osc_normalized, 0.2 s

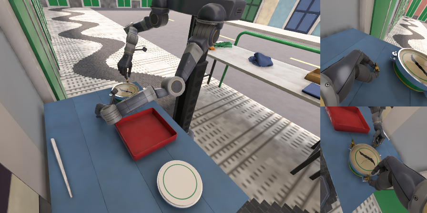R 370 -114 104, 0 0 -100, 80 60 0, 6, tips 15 31 124, 15 62 125, 7 43 74, -10 40 66, -22 39 60. L 557 60 26, -53 -51 -68, -69 72 0, 2, tips 15 -35 125, 16 -58 126, 7 -45 63, -10 -43 56, -22 -41 51. Base. Camera 690 717 577, -46 -62 -64, -84 54 7

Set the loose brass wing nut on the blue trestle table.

[0.000, 0.000, 0.000, 0.000, 0.000, 0.000, 0.87, 0.000, 0.000, 0.000, 0.000, 0.000, 0.000, 0.000, 0.000, 0.000, 0.000, 0.000, 0.000, 0.000, 0.000, 0.000, 0.001, 0.000, -0.035, 0.000, 0.000, 0.000, 0.99, 0.000, 0.000, 0.000, 0.000, 0.000, 0.000, 0.000, 0.000, 0.000, 0.000, 0.000, 0.000, 0.000, 0.000, 0.000, 0.000, 0.000, 0.000]
